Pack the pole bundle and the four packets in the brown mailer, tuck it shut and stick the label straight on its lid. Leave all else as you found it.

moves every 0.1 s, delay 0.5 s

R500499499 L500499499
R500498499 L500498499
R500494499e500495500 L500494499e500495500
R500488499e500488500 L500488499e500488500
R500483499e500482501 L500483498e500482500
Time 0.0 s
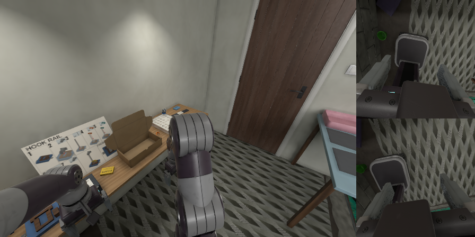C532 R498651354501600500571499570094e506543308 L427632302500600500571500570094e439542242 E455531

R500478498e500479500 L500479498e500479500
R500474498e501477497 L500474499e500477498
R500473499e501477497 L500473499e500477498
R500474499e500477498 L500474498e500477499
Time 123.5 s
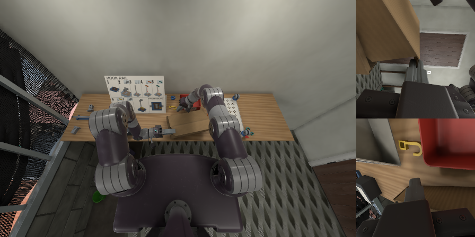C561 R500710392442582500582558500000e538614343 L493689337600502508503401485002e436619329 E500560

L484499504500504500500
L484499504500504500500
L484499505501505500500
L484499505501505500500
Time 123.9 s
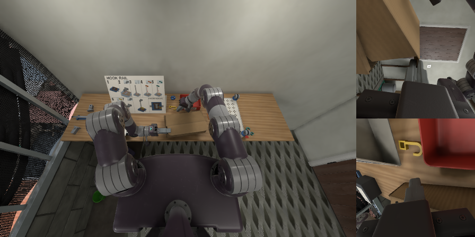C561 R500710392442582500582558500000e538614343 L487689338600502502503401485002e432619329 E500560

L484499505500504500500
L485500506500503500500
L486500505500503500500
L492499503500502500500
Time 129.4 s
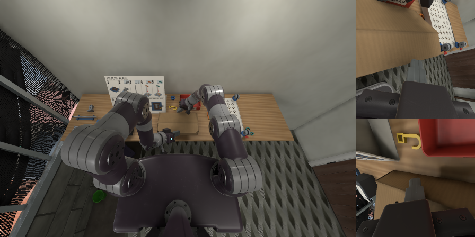C561 R500710388442582500582558500000e538610344 L501686335565559548576451458000e464583310 E500560

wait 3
L500506505
L500513510
R500499499 L500517511
L499517512
L499516512
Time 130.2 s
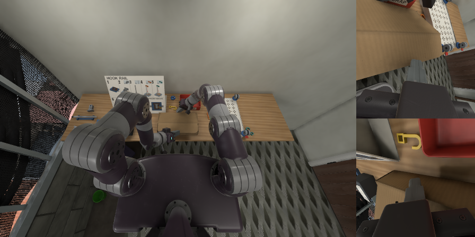C561 R500710389442582500582558500000e538610344 L501686335565559548576451458000e464584310 E500560

L499515512
L500512513
L500511513
L500511513
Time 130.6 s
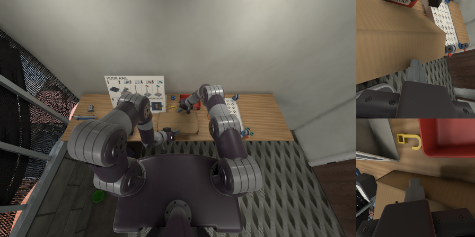C561 R500710389442582500582558500000e538610344 L501691338565559548576451458000e464588313 E500560

L500512512
L500514507
L499515501
L499514495
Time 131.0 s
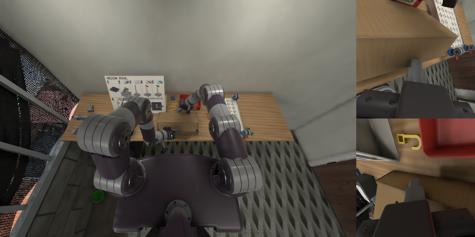C561 R500710389442582500582558500000e538610344 L501698344565558548576451457000e463596317 E500560

L499512490
L500506485
L499501482
L499499487
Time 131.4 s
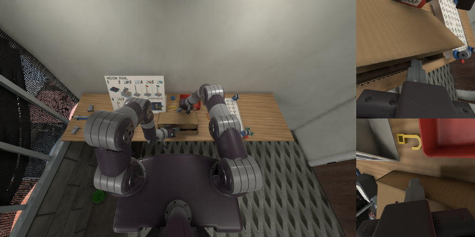C561 R500710389442582500582558500000e538610344 L501704347565558548576451457000e463602319 E500560

hold
hold
hold
R502491506 L500487501
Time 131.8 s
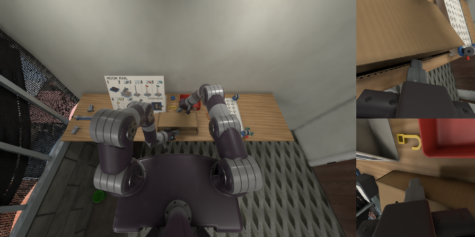C561 R500710388442582500582558500000e538610344 L501708343565559548576451458000e463605317 E500560

R505481511 L499472503
R514469509501500500500 L499458505
R523464503503501499520 L499452509
R532473501510504495500 L501460522
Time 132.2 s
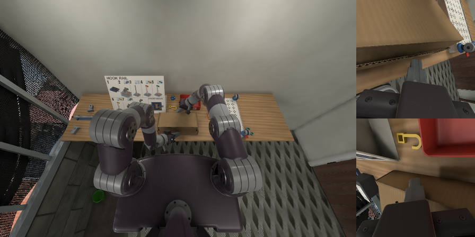C561 R500710388442582500582558500000e538610344 L500708341565559549576451458000e464605317 E500560

R537487500517507489500 L504476533
R539497499519506482500 L505496530
R539502498517503476500 L503511518
R538503496514501472500 L501522504
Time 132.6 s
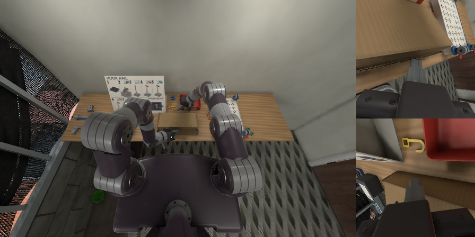C561 R504701392442582501582558501000e541601343 L500696343565559549576451458000e462590315 E500560

R537503494510500470500 L499526495
R534503492504501472500 L499522492
R532502493501502475500 L499517493
R530502494499503478500 L499514495
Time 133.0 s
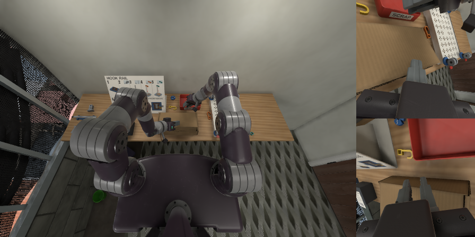C561 R519696393459588524591541506020e543586341 L501689355565559548576451458000e462587318 E500560

R527501494496502483500 L500511496
R524502492492501488500 L500509497
R522502491490500491500 L500508497
R521502491489500492500 L500507498
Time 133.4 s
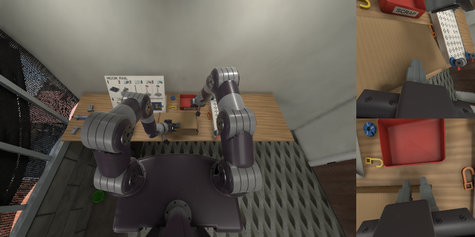C561 R532697392490593535599507508020e540582338 L501697354565558549576451457000e462595320 E500560

R523501491487499498500 L500505498
R524502491484499507500 L500502498
R521502492485498513500
R515501494489498514500
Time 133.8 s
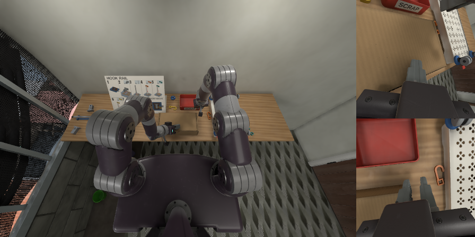C561 R545698389515595528598482506020e539582340 L501703353565558549576451458000e463600320 E500560

R508499496494498511500
R503499498
hold
R500499499500500500500
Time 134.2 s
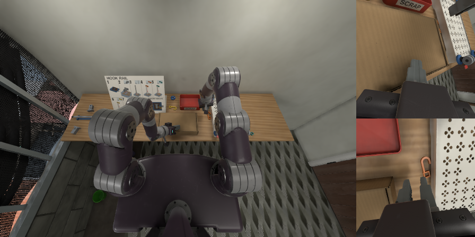C561 R555699386513599508598486511020e548585341 L501704353565558549576451458000e463601321 E500560

hold
hold
R501510502 L500492498
R503521505500499500500 L500484498
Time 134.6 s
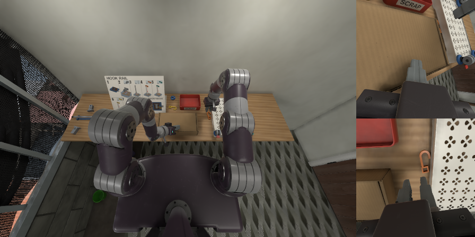C561 R558699384500600500599500514020e553587341 L501704353565559549576451458000e463601321 E500560

R504530507 L500479500
R505533509501499500500 L500478500
R504529507501499500500 L500479500
R503523504 L500482499
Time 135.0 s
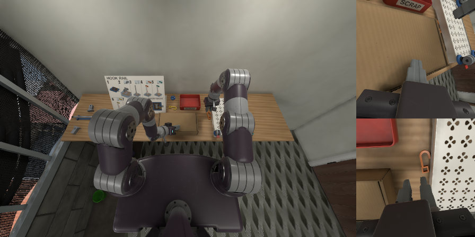C561 R558699384500600500599500514020e553588342 L501704353565559549576451458000e463600320 E500560

R503519502 L500489499
R503517501 L500495499
R501510500
hold
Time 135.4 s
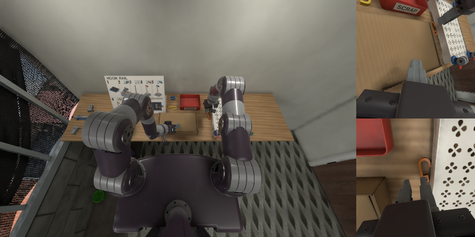C561 R560712388500600499599500515020e554603344 L501696353565559549576451458000e462592319 E500560

hold
hold
hold
hold
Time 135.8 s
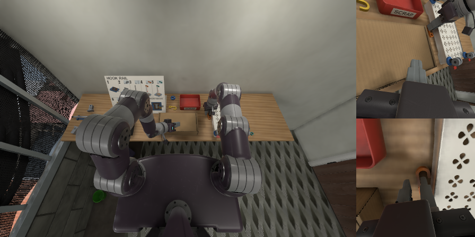C561 R561720389500600500599500515020e555610344 L501692353565559549576451458000e462589318 E500560

hold
R499498499
hold
hold
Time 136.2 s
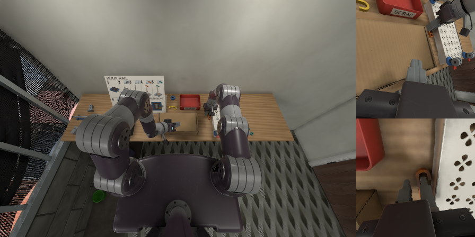C561 R561721389500600500599500515020e555610344 L501692353565559548576451458000e462589318 E500560

hold
R501503500
R502507500
R501509499
R500508498
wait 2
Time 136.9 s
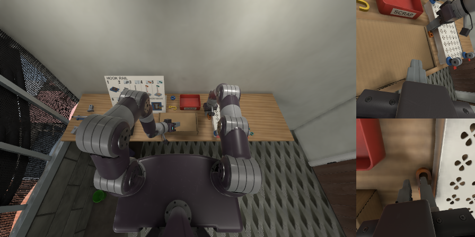C561 R561720389500600500599500515020e555610344 L501692353565559548576451458000e462589318 E500560

hold
R500499499500500500480
hold
hold
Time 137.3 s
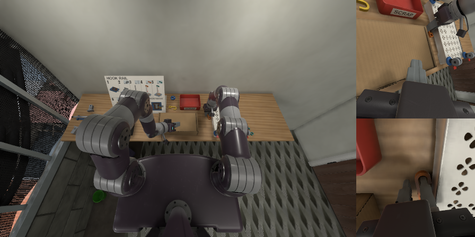C561 R561724389500600500599500515020e555614343 L501692353565559548576451458000e462589318 E500560

R499499499
hold
hold
hold
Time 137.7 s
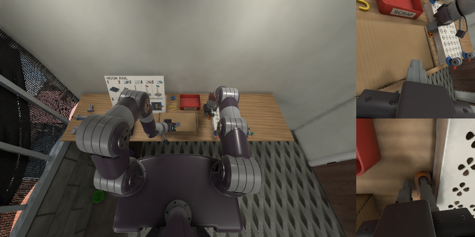C561 R561724389500600500599500515006e555614344 L501692353565559548576451458000e462589318 E500560

R496493498500502500500
R493488497500506500500
R492490496500514500500
R493496494500520500500
R494499492500524500500
R494499491499525500500
